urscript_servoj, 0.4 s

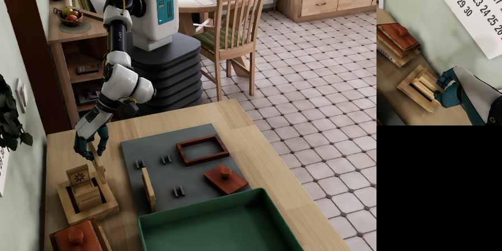R joints 52 35 60 -16 -108 67, 470 -623 1000, -8 0 -100, -20 -98 1, 7, tips 17 40 122, 22 63 124, 4 62 122, -10 40 66, -21 39 59. Torso joints 327. Base. Camera 1314 -1026 1679, -62 55 -56, 69 72 -5
servoj([0.9159, 0.6163, 1.0552, -0.2818, -1.8793, 1.1685])
rq_move(235)
set_thumb([0.017, 0.040, 0.122])
set_index([0.022, 0.063, 0.124])
set_middle([0.004, 0.062, 0.122])
set_ring([-0.010, 0.040, 0.066])
set_little([-0.021, 0.039, 0.059])
set_torso([0.327])
set_base([0.000, 0.000, 0.0000])

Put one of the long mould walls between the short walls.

servoj([0.9291, 0.6093, 1.0196, -0.3041, -1.8749, 1.1912])
rq_move(255)
set_thumb([0.017, 0.050, 0.119])
set_index([0.022, 0.058, 0.122])
set_middle([0.004, 0.058, 0.120])
set_little([-0.021, 0.039, 0.060])
set_base([0.000, 0.000, 0.0003])
